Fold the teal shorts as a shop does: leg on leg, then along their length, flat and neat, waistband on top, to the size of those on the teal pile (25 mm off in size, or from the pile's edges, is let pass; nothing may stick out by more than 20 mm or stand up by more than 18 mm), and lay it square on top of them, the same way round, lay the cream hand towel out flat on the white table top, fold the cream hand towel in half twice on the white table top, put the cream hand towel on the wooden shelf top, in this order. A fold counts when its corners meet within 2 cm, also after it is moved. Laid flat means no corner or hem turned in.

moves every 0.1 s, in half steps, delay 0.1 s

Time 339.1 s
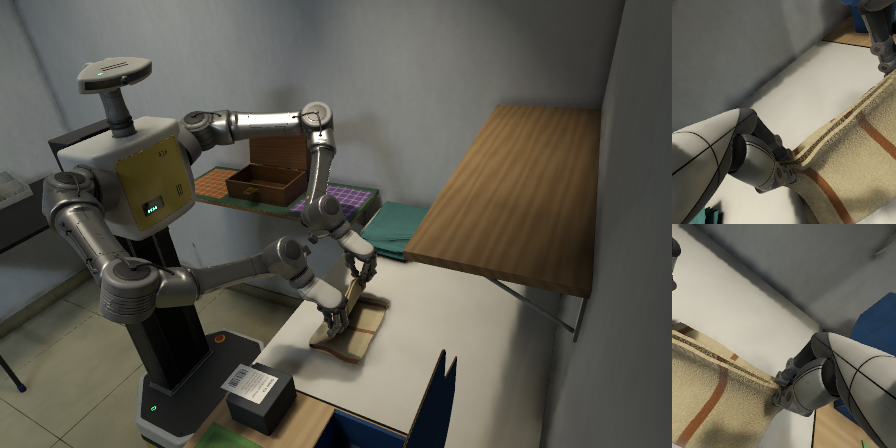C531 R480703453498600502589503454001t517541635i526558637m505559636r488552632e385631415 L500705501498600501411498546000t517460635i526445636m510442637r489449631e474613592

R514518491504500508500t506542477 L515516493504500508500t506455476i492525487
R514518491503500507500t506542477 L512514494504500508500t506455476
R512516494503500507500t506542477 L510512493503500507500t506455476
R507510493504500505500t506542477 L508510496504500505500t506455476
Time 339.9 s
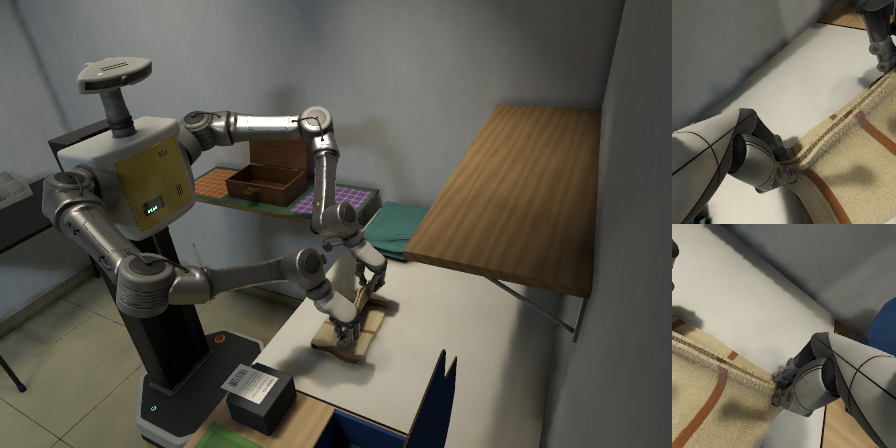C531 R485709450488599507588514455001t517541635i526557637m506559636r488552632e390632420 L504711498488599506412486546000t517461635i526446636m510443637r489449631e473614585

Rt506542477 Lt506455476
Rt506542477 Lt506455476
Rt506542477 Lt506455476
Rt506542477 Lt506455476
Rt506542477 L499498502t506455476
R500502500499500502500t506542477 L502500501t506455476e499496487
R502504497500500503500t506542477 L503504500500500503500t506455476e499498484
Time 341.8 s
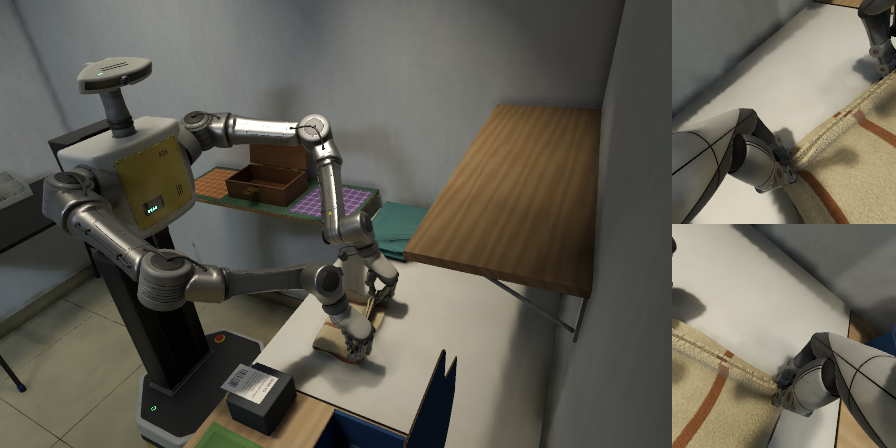C531 R491718447479597512586524455001t517541635i526557637m506558636r488552632e396636429 L510718495479597511414476545000t517461635i526446636m510443637r489449631e472618575

R502508494t506542477 L503506500t506455476
R501504496t506542477 L502504501502500501500t506455476
Rt506542477 Lt506455476
Rt506542477 L497500500500500500500t506455476
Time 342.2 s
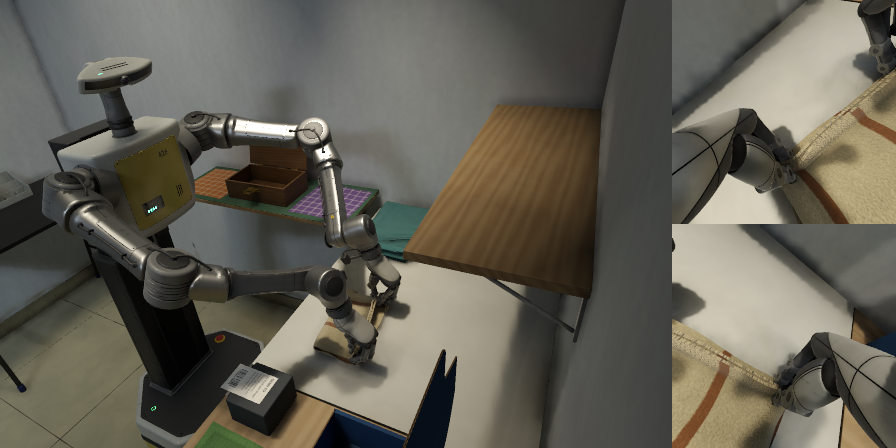C531 R493720446477597512586526456001t517541635i526557637m506558636r488552632e398637432 L511720495477597512414474545000t517461635i526446636m510443637r489449631e472619573

Rt506542478 Lt506455476
Rt506542478 Lt506455476
Rt505539479i493475488m500488493r500501500 L498498503t506458479i493522489m495515492r500498500
R496494499t501519491i497492496m501501498r500513501 L498494503t502479491i498504498m497502496r499487502
R496490499t497490499i500516500m501517500r500524501 L496490502t497510499i500483501m499483499r500475501
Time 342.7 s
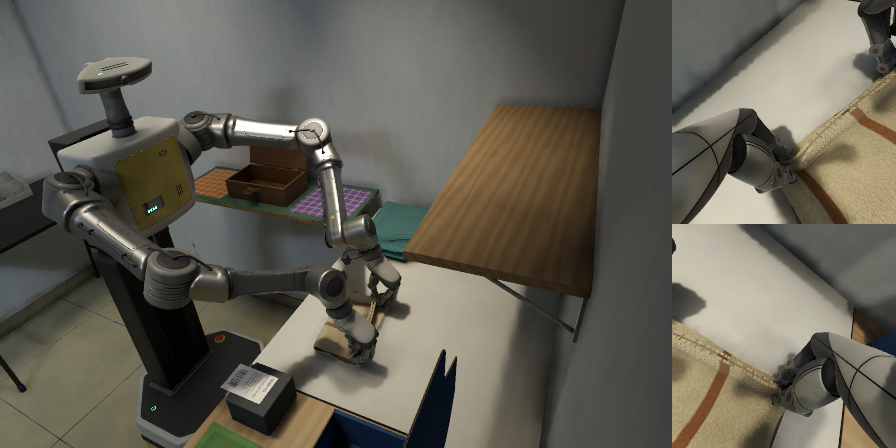C531 R493720446477597512586526456000t517541635i526557637m506558636r488552632e398638432 L511720494477597512414474545000t517460635i526445636m508442637r489449631e472619573

R496488499t496474500i499526499m500522500r500535501 L496488502t496525499i500470500m502471499r500465501
R494488501t495470500i499524499m500520499r500523499 L496488502t495530499i500472498m501474499r500476499
R495488504t497480499i499518498m500515499e505492504 L494488501t497520499i498481498r500488498
R496488502t499494499i500507499m500507500e506490505 L496488502t499506500i498495499m500496500
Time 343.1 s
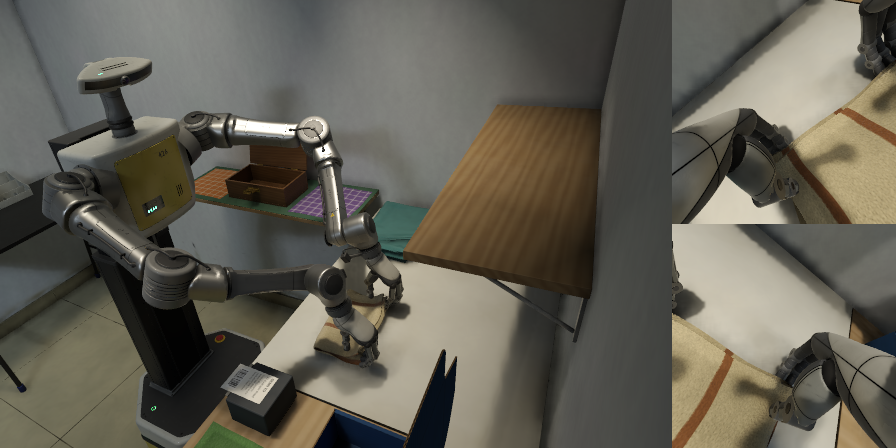C531 R492719446477597512586526455042t514521635i525580636m506579636r488585633e397637431 L511719495477597512414474545045t514479634i526419636m506418636r489415633e472618573

R494488501 L496488502i499500500
R494488501 L496488502
R496488502 L494488501t500499500
R495488504 L493488503
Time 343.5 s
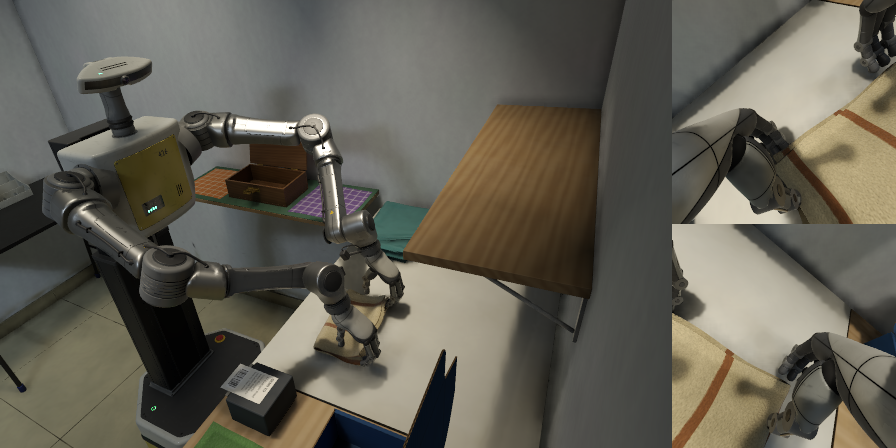C531 R492717446477597512586525455055t513515634i525587635m506586635r488586632e397634430 L511717495477597512414474545056t513485634i525414635m507414636r489413631e472616574

R495488504 L493490503
R493488503 L495490504
R493490503 L495490504
R493490503 L493488503e499492494
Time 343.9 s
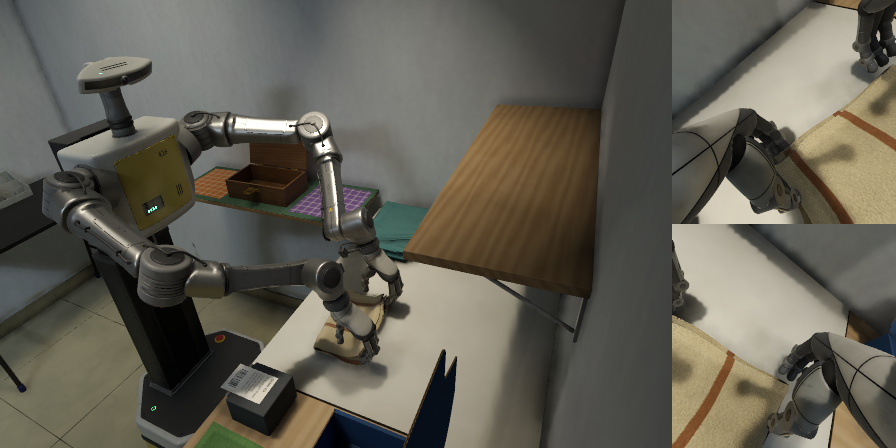C531 R491715447478597512586525455055t513515634i525587635m506586635r488586632e397633429 L510715495477597512414475545055t513485634i525414635m507414636r489413631e472615575

R493490503 L493490503
R493490503 L493490503
R493490503 L493490503
R493490503 L493490503
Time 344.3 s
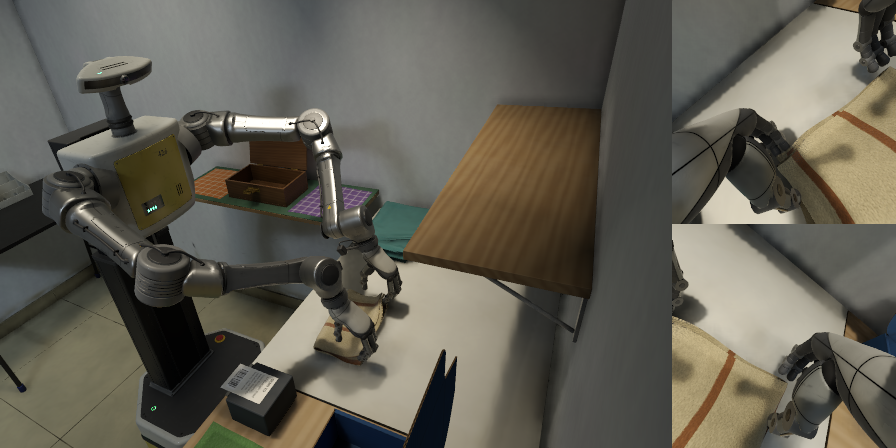C531 R490713447478597512586525455055t513515634i525587635m506586635r488586632e396632427 L509713496477597512414474545055t513485634i525414635m507414636r489413631e473613576

hold
hold
hold
R500498500498500499500 L500498500498500496500
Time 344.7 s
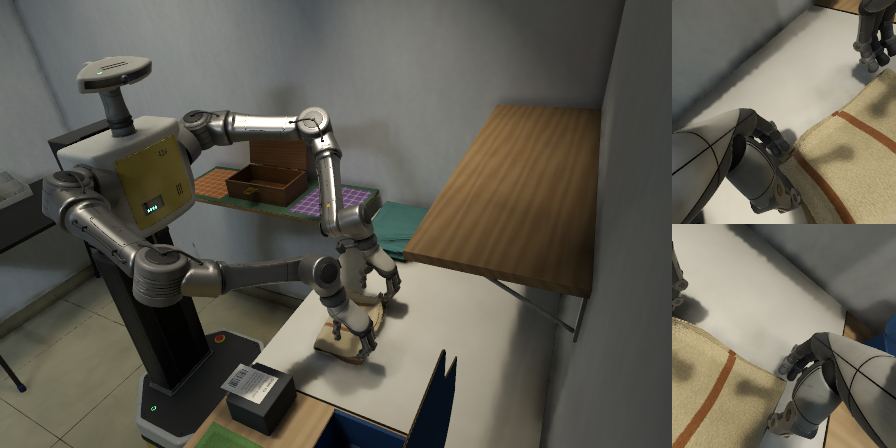C531 R490712447477597512586525455055t513515634i525587635m506586635r488586632e396632427 L509712496477597512414474545055t513485634i525414635m507414636r489413631e473612576

R501498498496500495500 L501498498497500493500
R504498498494500488500 L503498500495500489500
R505498496492500484500 L506498499491500486500
R505498496491500481500 L506500499488500482500
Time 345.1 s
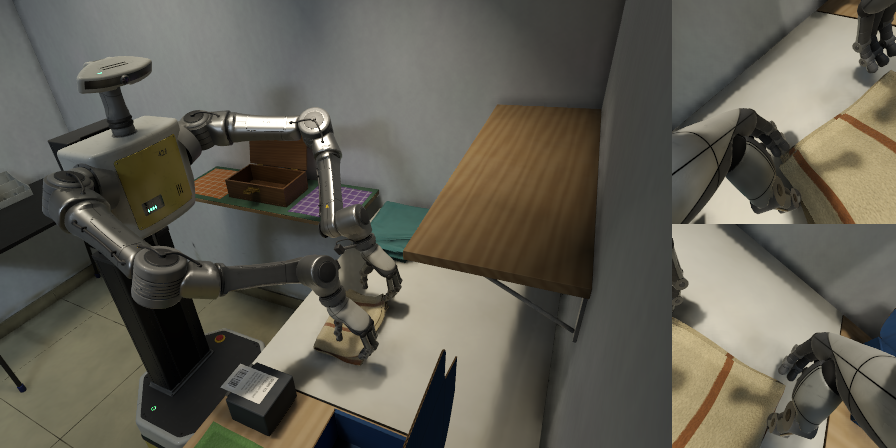C531 R491712447483598509587519455055t513515634i525587635m506586635r488586632e395632426 L510712495483598509413481545055t513485634i525414635m507414636r489413631e473613578

R505498496490500480500 L506502499490500480500
R505500496488500479500 L506502499488500479500
R505504496489500477500 L503504500488500479500e499532519
R505504496489500477500 L504504501488500479500
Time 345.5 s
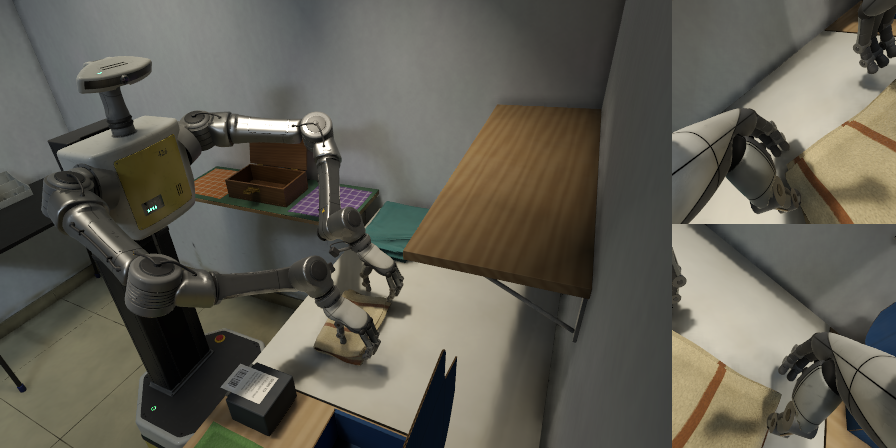C531 R494712445498600501589502454055t513515634i525587635m506586635r488586632e392635424 L512713495498600501411498546055t513485634i525414635m507414636r489413631e473618583

R504506498491500479500e490526500 L504506501488500479500
R503506500490500480500 L503510502490500480500
R502508501490500483500 L502508501490500483500
R499506502494500488500 L500506500492500487500
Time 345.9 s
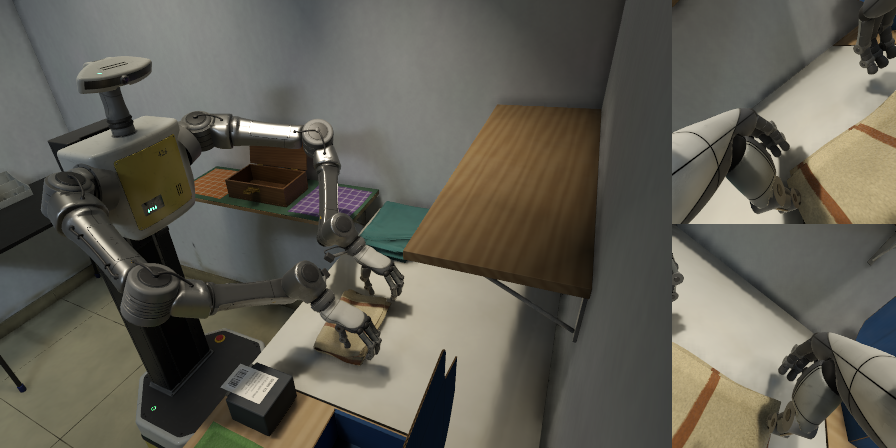C531 R495714445513599493588485454055t513515634i525587635m506586635r488586632e389641423 L514714494513599493412515546055t513485634i525414635m507414636r489413631e473625588

R499504502497500490500 L499504502494500491500
hold
hold
hold
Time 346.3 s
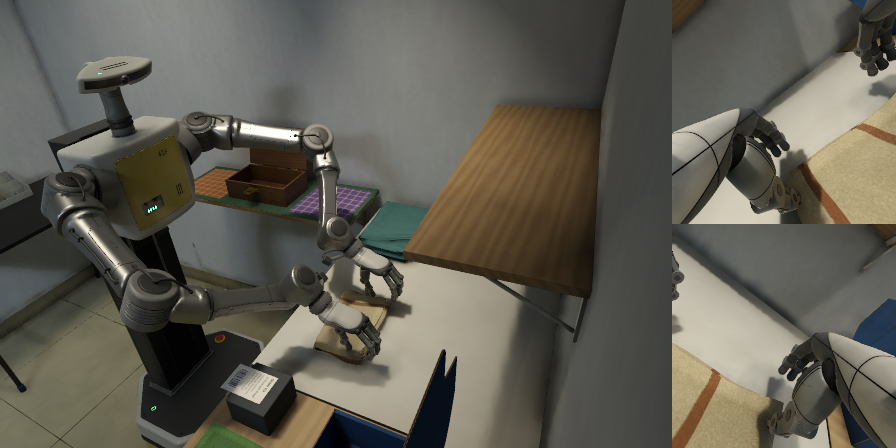C531 R496715445518598491587480455055t513515634i525587635m506586635r488586632e387644423 L515715494518598490413521545055t513485634i525414635m507414636r489413631e472630590

hold
R500498497 L500500500
R501498496 L503502500
R504500495 L504502501
R504500495 L506504502
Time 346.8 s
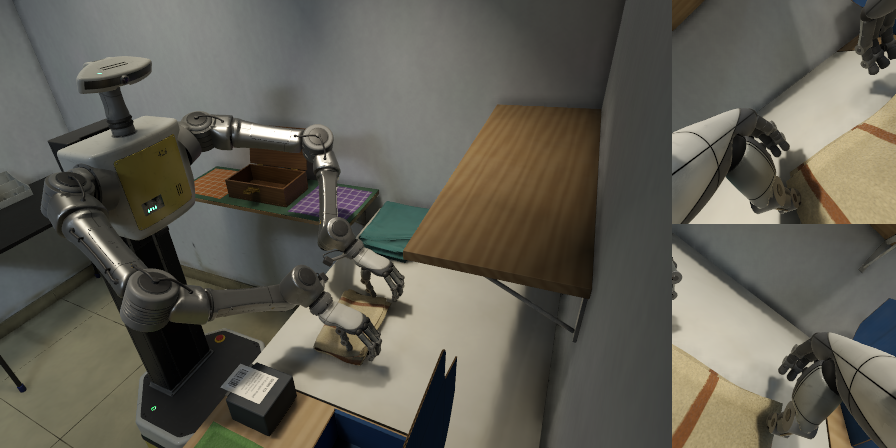C531 R496715444518598491587480455055t513515634i525587635m506586635r488586632e387644423 L515716494518598490413521545055t513485634i525414635m507414636r489413631e472630589

R505500494 L507506500
R506502492 L508506499
R506504492 L510506500
R505504494 L508506499
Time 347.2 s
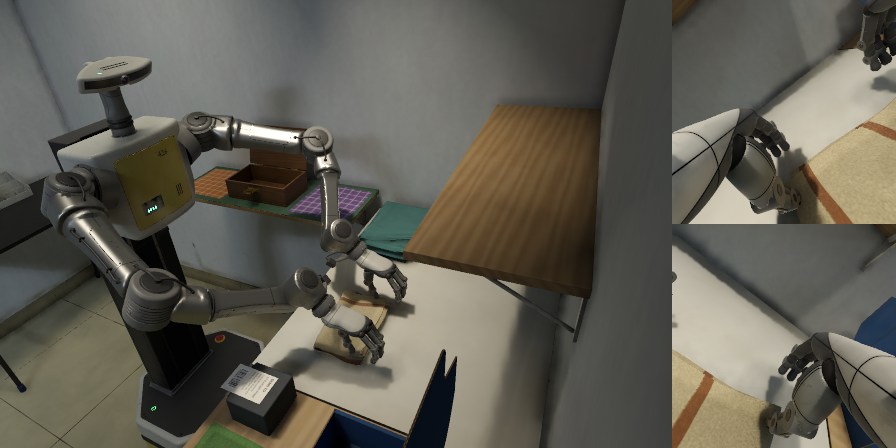C531 R498716443518598491587480455055t513515634i525587635m506586635r488586632e388645424 L517717494518598490413521545055t513485634i525414635m507414636r489413631e471631589

R506506495 L508504496
R506506495 L508502496
R505508494 L508504496e499502484
R504508495 L506504495
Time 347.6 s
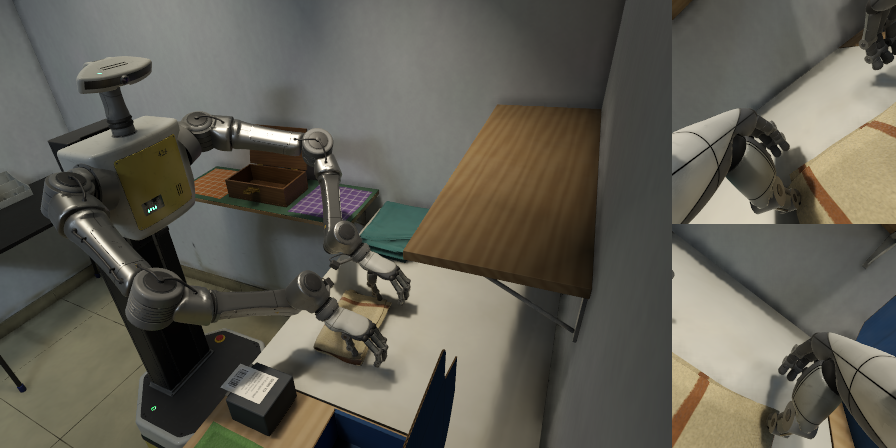C531 R500717441518598491587480455055t513515634i525587635m506586635r488586632e389646425 L520719494518598490413520545055t513485634i525414635m507414636r489413631e471633588

R502508497 L506502495t500499500
R502508497 L505502496
R501506498t500501500 L504502498
R500504500
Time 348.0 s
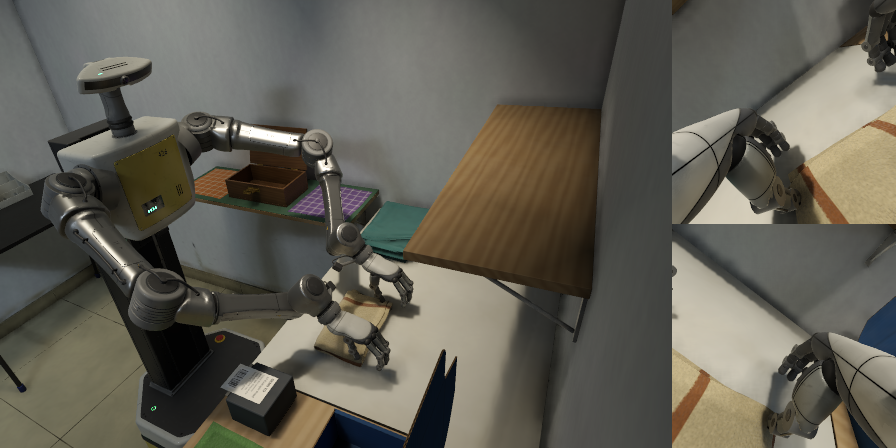C531 R501720440518598491587480455055t513515634i525587635m506586635r488586632e389647427 L521720492518598490413520545055t513485634i525414635m507414636r489413631e471633586

L500500500
hold
R498498499
Rt500501501
Lt500498500
hold
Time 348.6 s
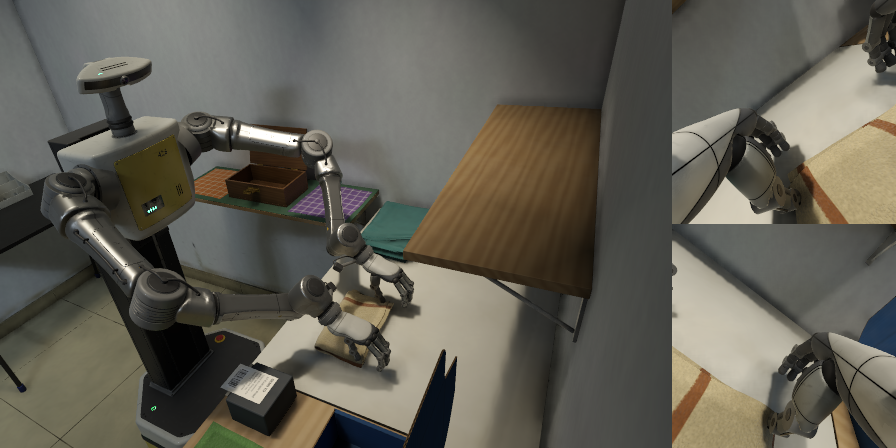C531 R501720440518598491587480455055t513515634i525587635m506586635r488586632e390647427 L522720492518598490413520545055t513485634i525414635m507414636r489413631e471633585

L497496500t500502500i500496500m500496500r500497500
L497490500t499507500i500493500m500493500r500493500
L497484500500502500500t499509499i500493500
L494480501502504501500t499509499
Rt500501499 L492480504t499505500m500498500
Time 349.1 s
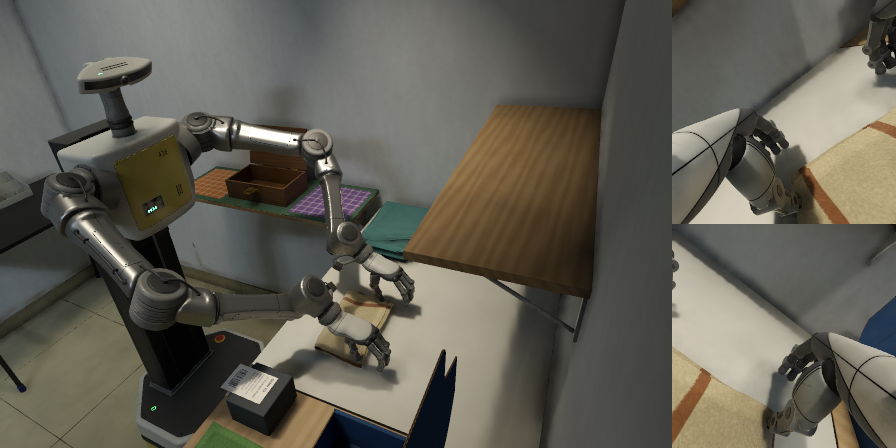C531 R501720440518598491587480455055t513515635i525587635m506586635r488586632e390647427 L521719492518598490413520546065t512490634i525408635m507408636r489407631e471632586

L487484508502502504500t500500501
L481490509502504504500
L478492514502506504500
Rt500501500 L473494517504506505500t500499500
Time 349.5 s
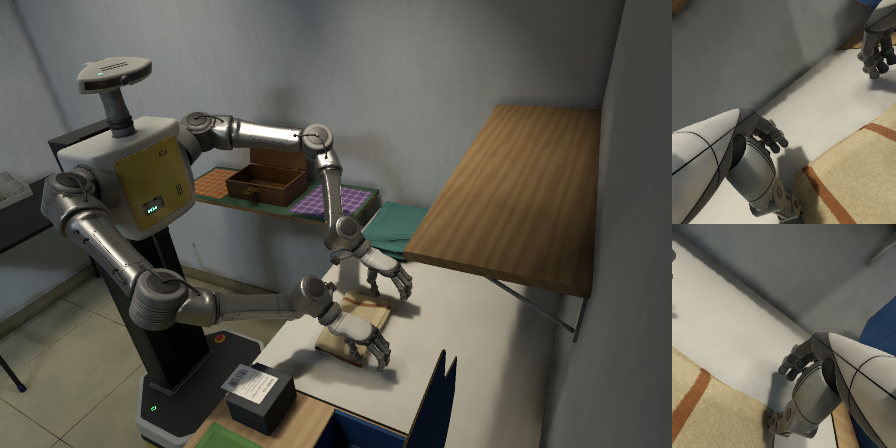C531 R501720440518598491587480455055t513516634i525587635m506586635r488586632e390647427 L519716494516598491414518548070t511493634i525406635m507406636r489406631e472629588

L470494518504504505500e503482510
Re507498507 L471496516502504504500e504486508
L472498515
L473500513502504501500
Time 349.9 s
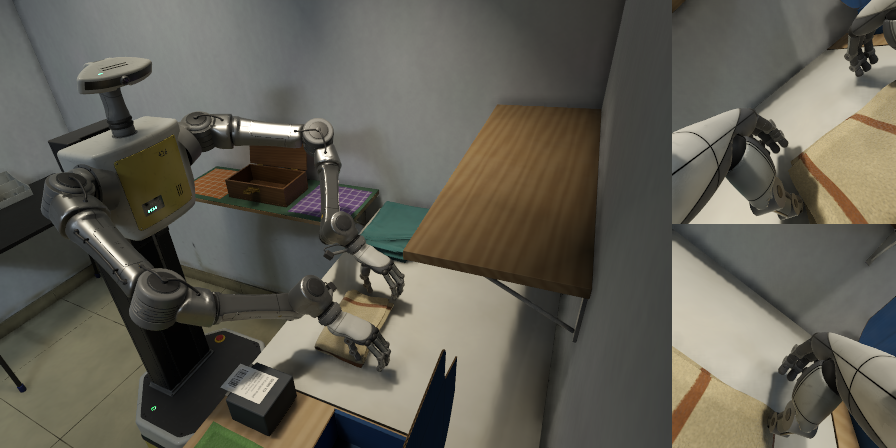C531 R501720440518598491587480455054t513516634i525587635m506586635r488586632e390647427 L513715497512599492416515551070t512492634i525406635m507406636r489406631e473625592

L473504513502504501500
L476506512500504503500
L477506511
L481506509502502501500
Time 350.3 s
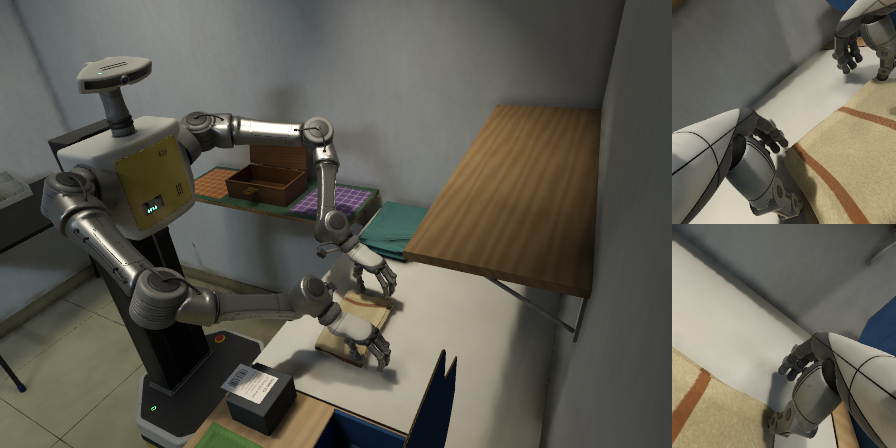C531 R501720440518598491587480455054t513516634i525587635m506586635r488586632e390647427 L508716500511599493417513554070t512492634i525406635m507406636r489406631e472626595

L485504507
L491502506
hold
hold
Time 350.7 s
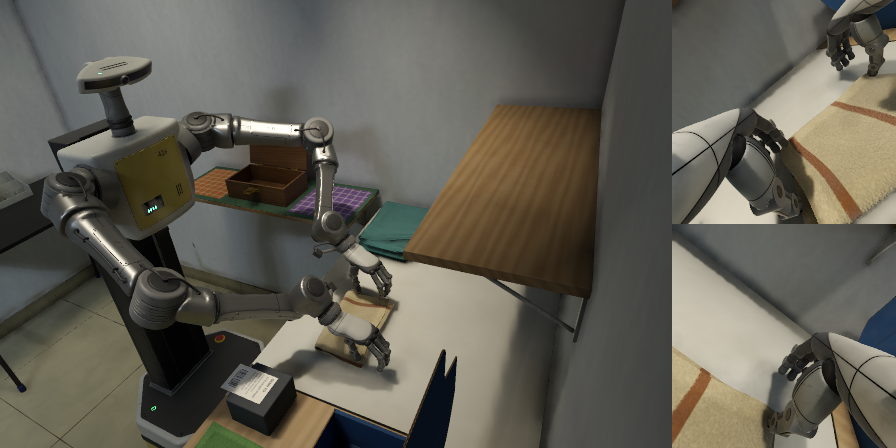C531 R501720440518598491587480455054t513516634i525587635m506586635r488586632e390647427 L505717501511599493417513555070t512492634i525406635m507406636r489406631e472626597

Rt500500501
hold
hold
L498498499
hold
L498498499
Rt500500499
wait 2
Rt500499500 L498500499
L497502498
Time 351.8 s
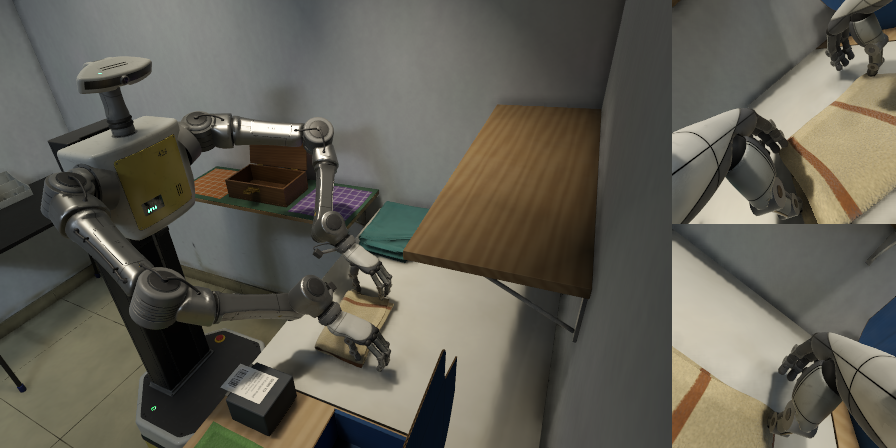C531 R501720440518598491587480455054t513516634i525587635m506586635r488586632e390647427 L505717501510599493417512555070t512492634i525406635m507406636r489406631e472626596

L497504498
L497504498
L497506498
L496510499
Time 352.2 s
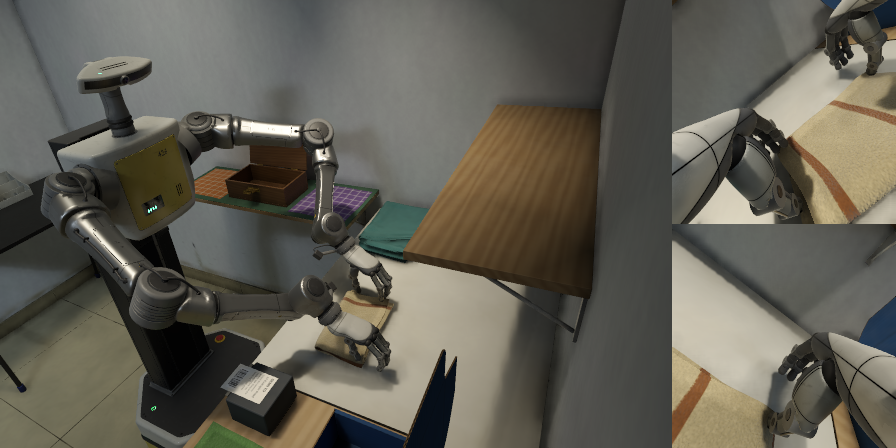C531 R501720440518598491587480455055t513515634i525587635m506586635r488586632e390647427 L505718501510599493417512555070t512492634i525406635m507406636r489406631e472627596

L497510500
L497510500e500506490
L497508500
L497508500
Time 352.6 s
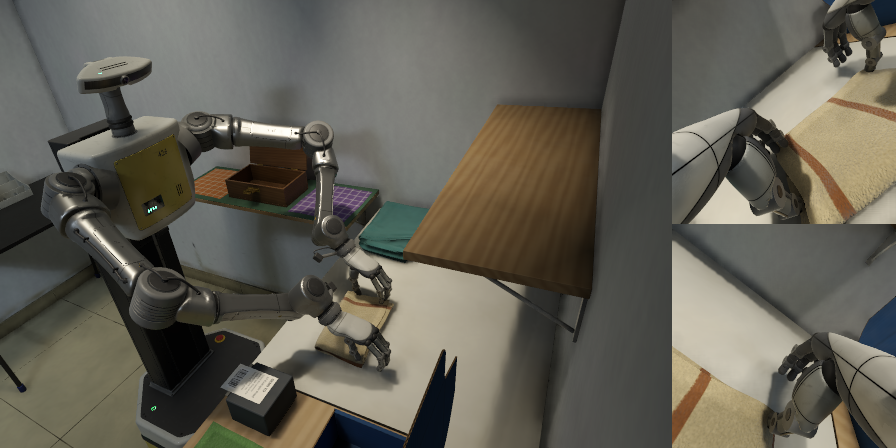C531 R501720440518598491587480455055t513515634i525587635m506586635r488586632e390647427 L505721501510599493417512555070t512492634i525406635m507406636r489406631e472629595

L497506500
hold
L500502500
hold
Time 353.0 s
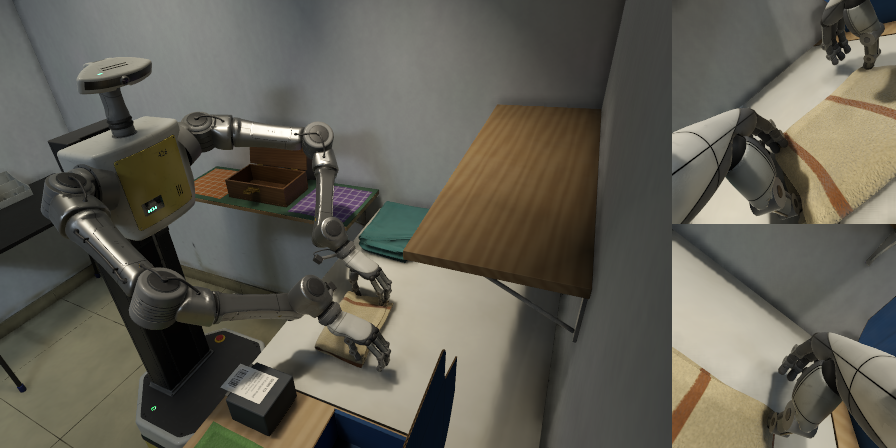C531 R501720440518598491587480455055t513515634i525587635m506586635r488586632e390647427 L505722501510599493417512555069t512492634i525406635m507406636r489406631e472630595

Lt500500499
hold
Lt500502499i500498500m500498499r500497500
L498502499500502500500t499505500i500495500m500494499r500494500
L500502497502504501500t499506500i500494500r500495500
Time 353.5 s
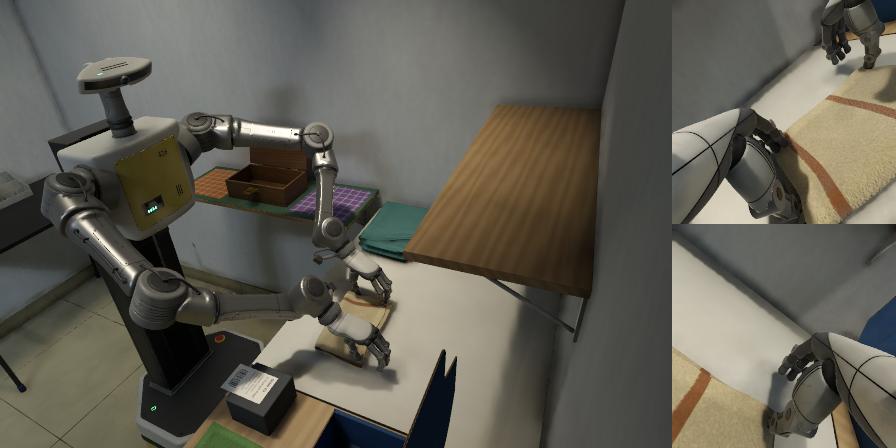C531 R501720440518598491587480455055t513515634i525587635m506586635r488586632e390647427 L505722500510599493417512555071t512493633i525406635m507405635r489405631e472630595

L501500498502504501500t499506500i500494500m500496500
L501500498502504501500t499506500
L501500498500504500500m500499501
L500500497500504500500m500500501
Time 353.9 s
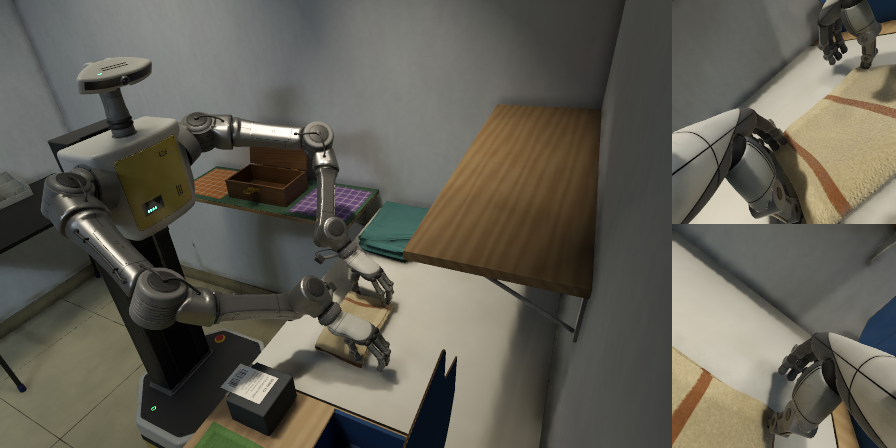C531 R501720440518598491587480455055t513515634i525587635m506586635r488586632e390647427 L505722500509599494419511557081t511497633i525400635m507401635r488401631e472629594

hold
Lt500502500
Li501499500
Li501500500
Lt500501501
R497488500 L499490502t500499501r500501500
R497474500 L499480502t500494500i500503500m500501499r500504500
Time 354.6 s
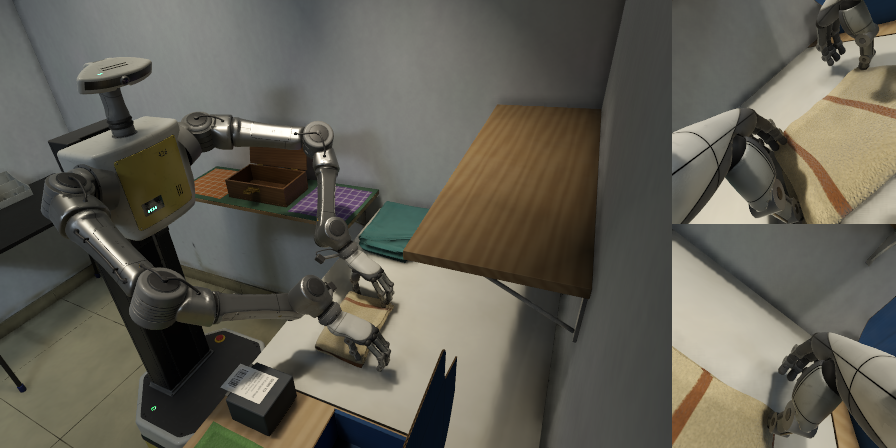C531 R501720440518598491587480455055t513515634i525587635m506586635r488586632e390647427 L505722499509599494420511558082t511498634i525400635m507401636r488401631e472629594

R495462496 L497470500500500500500t501486500i499507501m500504500
R489456495 L497464498500498500500t501477499i499512501m500506500r500503500
R472454487498500499500e483470468 L494464491502488501500t499505499i500498499m500499500r500497500e501472481
R453456483498498496500e466470455 L492466487500478503500i500494499e505476469
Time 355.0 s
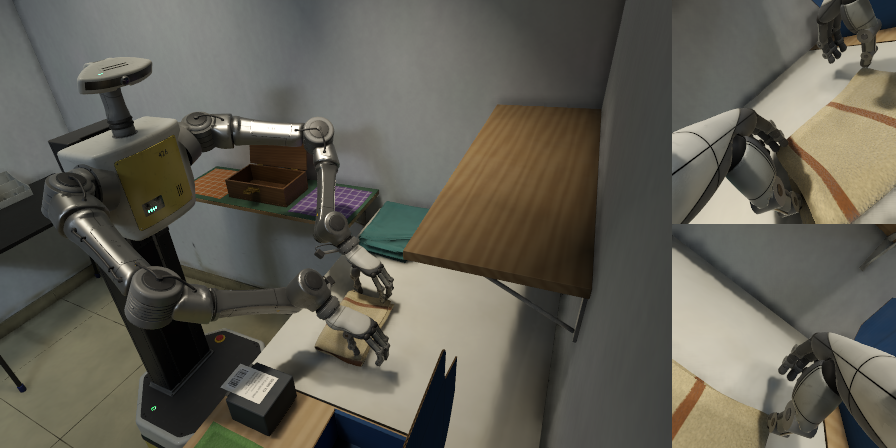C531 R500713440518598491587480455055t513515634i525587635m506586635r488586632e389643424 L506717499509599494419511558063t513485635i524407636m507404635r489405631e473625595

R434460479498496496500 L490472480500470503500
R420466482498496496500 L487476473503464502500
R419474486498496496500 L487482473503462502500t500501500
R424480492498496496500e443490459 L489486475502464501500
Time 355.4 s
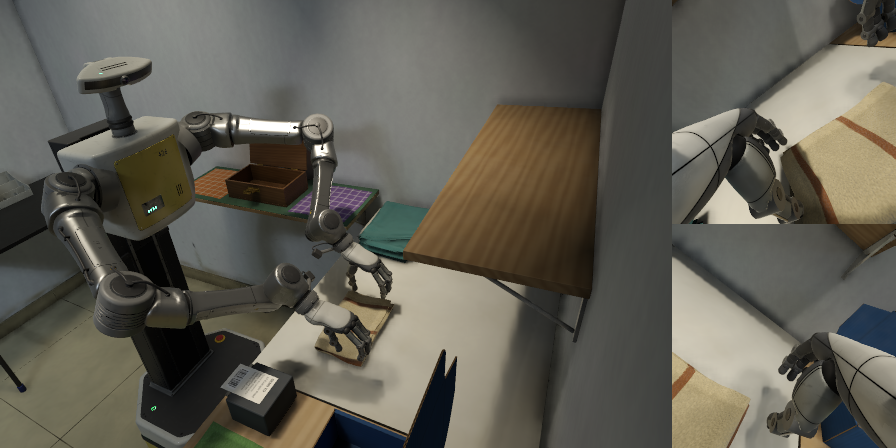C531 R488705436522597489587476457055t513515634i525587635m506586635r488586632e378638412 L504711496507600496409508540079t511497633i525401635m507401635r488401631e473621587

R428486500498496496500e447494467 L489490477500466503500
R432490505499496494500e451498472 L490492476502468504500
R433490508497496493500 L488494476502468504500
R430492511497496493500 L488494476502468504500e489506440
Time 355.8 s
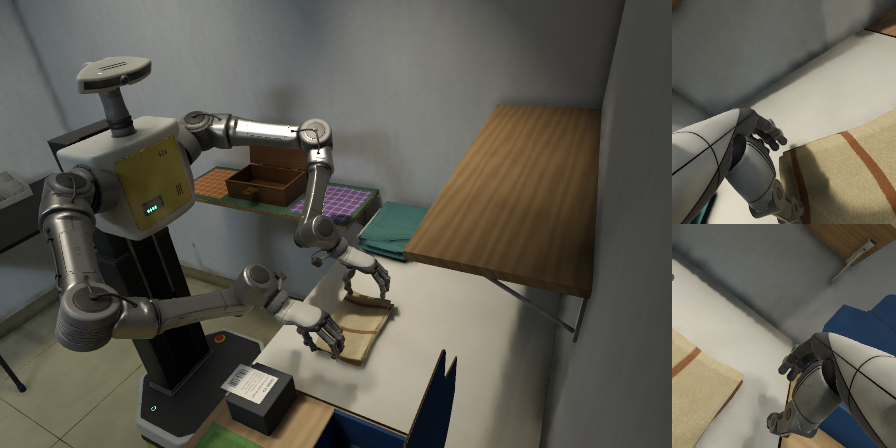C531 R473701435526596488587471460055t513515634i525587635m506586635r488586632e365636404 L502709490505600499401505515079t511497634i524401635m507401635r488401631e472622577

R432492515496496492500 L488494476500468503500e486506443
R434496519496496492500 L488494476500468503500e485510442
R439498523496496492500 L488496479500468503500
R441500527497496493500 L490498480500468500500
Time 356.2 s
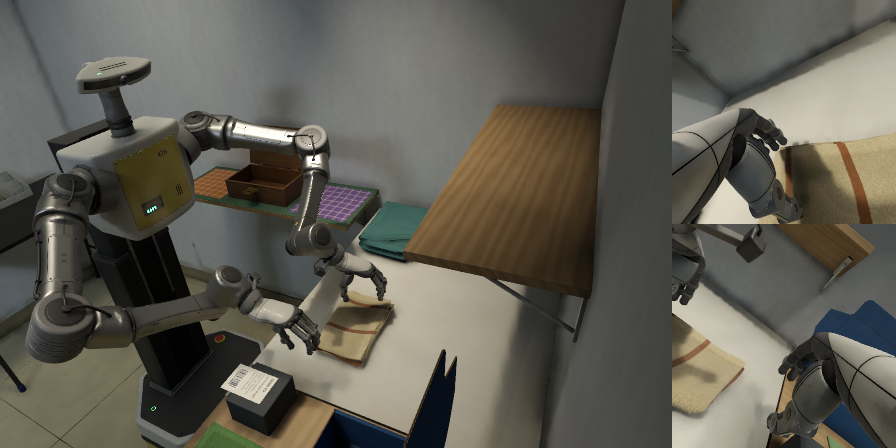C531 R459700437532594486586465463055t513515634i525587635m506586635r488586632e354638399 L499708485502600500400502491079t511497634i524401635m507401635r488401631e470623566

R446500527496496492500e468516497 L490500483500470500500
R447502529497496490500e470516498 L489502485500470500500
R448504531497496490500e473520500 L491504486500468500500
R449506533496496492500e474524501 L491506486501468498500
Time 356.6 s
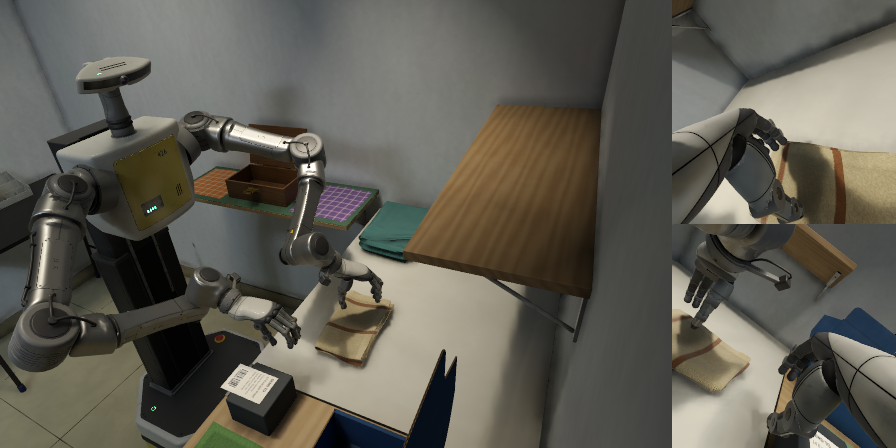C531 R447700443539591485585458467055t513515634i525587635m506586635r488586632e346642398 L497709481501600500405501468079t511497634i525401635m507401635r489401631e466626556

R456506530496496492500e478524504 L494506488501472498500
R462506525497498493500e480520503 L494504491500476500500
R472504522497498493500e488516503 L496504495500480500500
R483502517 L497502498500486500500
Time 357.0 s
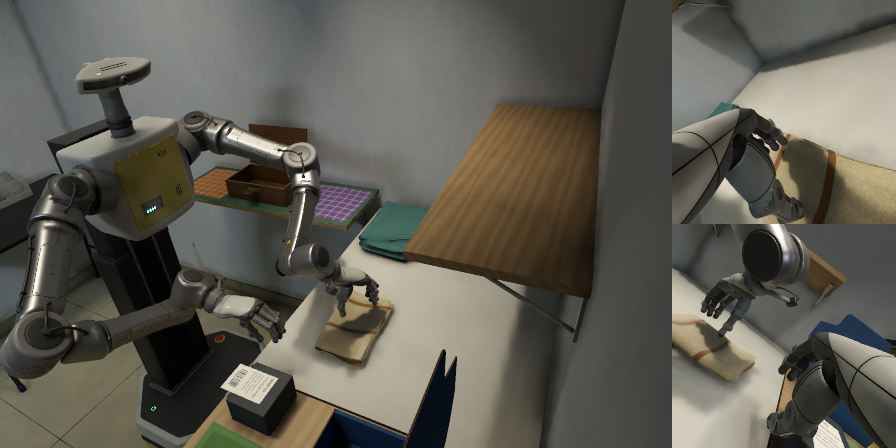C531 R438701448545588484582452470055t513515634i525587635m506586635r488586632e340646398 L496710478501600501414502449079t511497634i525401635m507401635r488401631e462630548

R490502510 L497500500
hold
hold
hold
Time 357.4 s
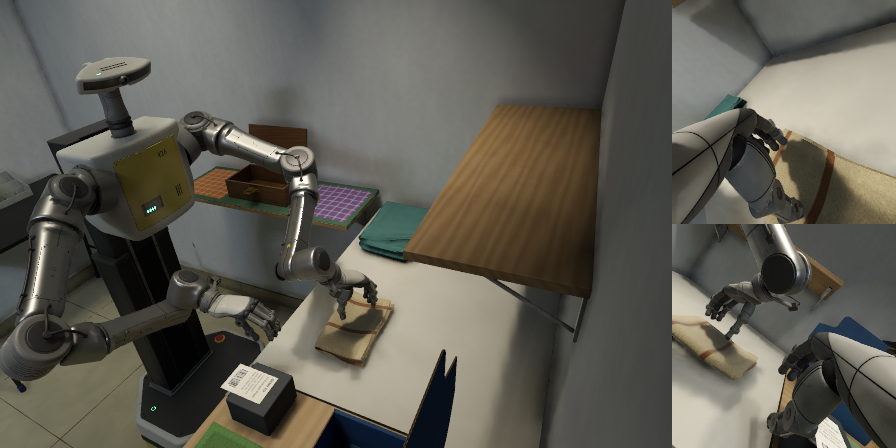C531 R435702450547587483582451471055t513515634i525587635m506586635r488586632e339648399 L496711477501600501418502443079t511497634i525401635m507401635r489401631e460631545

hold
hold
R500498503 L501498506
hold
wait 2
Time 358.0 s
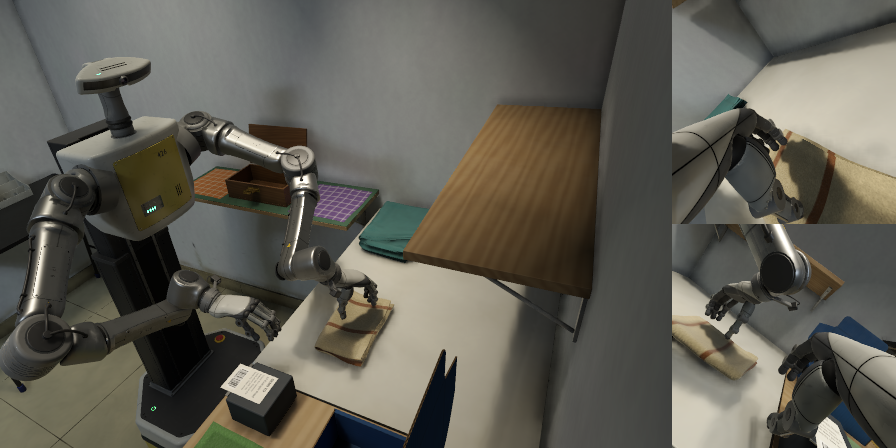C531 R436702450546587483582451471055t513515634i525587635m506586635r488586632e339648399 L496711477501600501417502444079t511497634i525401635m507401635r489401631e460631546

R499498504 L497500500498496499500t500503500i500498500m500497500r500497500
L497502500498492499500t499506500i500494500m500494500r500493500
L498504499500486500500t498509500i500491500m500491500r500490500
L497506498500482500500t498510499m500489500r500491500
